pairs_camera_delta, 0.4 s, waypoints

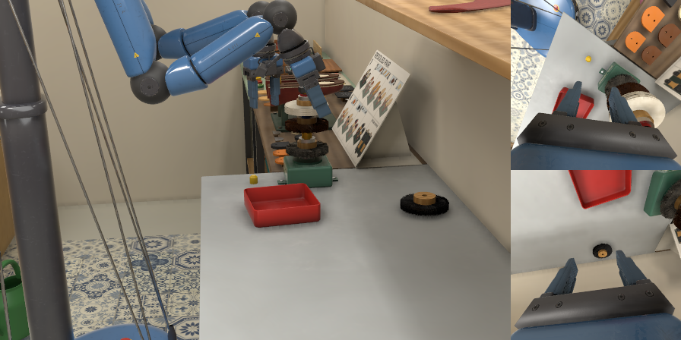R 148 -144 1715, 42 85 31, -8 -31 95, 72. L 24 -180 1984, 3 95 32, 90 -17 40, 52. Base. Camera 682, -4 -95 -32

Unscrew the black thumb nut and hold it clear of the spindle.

R: position x=+0 y=+0 z=+0 | L: position x=+59 y=-67 z=-24 rotation rx=+1.1 ry=+26.7 rz=+8.4 | base forward=+0 left=+0 turn_left=+0.0
